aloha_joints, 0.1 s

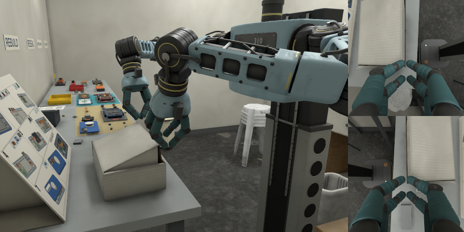R joints 85 49 -85 105 102 -74 56, 458 -98 957, -3 40 -92, 100 -1 -4, 2, tips 19 -9 131, 19 10 131, -19 8 131, -19 -8 131. L joints 71 52 -67 105 98 -84 50, 461 141 958, -4 -40 -92, -100 1 4, 1, tips 19 8 131, 19 -9 131, -19 -9 131, -19 9 131. Torso joints 674. Base. Camera 669 689 1166, -37 -89 -26, -92 38 0
[1.239, 0.915, -1.170, 1.827, 1.703, -1.461, 0.864, 0.01, 0.019, 0.008, 0.131, 0.019, -0.009, 0.131, -0.019, -0.009, 0.131, -0.019, 0.009, 0.131, 1.485, 0.850, -1.477, 1.837, 1.778, -1.291, 0.974, 0.02, 0.019, -0.009, 0.131, 0.019, 0.010, 0.131, -0.019, 0.008, 0.131, -0.019, -0.008, 0.131, 0.674, 0.000, 0.000, 0.000]

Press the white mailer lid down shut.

[1.276, 0.726, -1.164, 1.598, 1.785, -1.516, 0.867, 0.00, 0.019, 0.005, 0.131, 0.019, -0.004, 0.131, -0.019, -0.005, 0.131, -0.019, 0.005, 0.131, 1.473, 0.669, -1.439, 1.590, 1.903, -1.337, 0.931, 0.00, 0.019, -0.006, 0.131, 0.019, 0.006, 0.131, -0.019, 0.005, 0.131, -0.019, -0.005, 0.131, 0.674, 0.000, 0.000, 0.000]
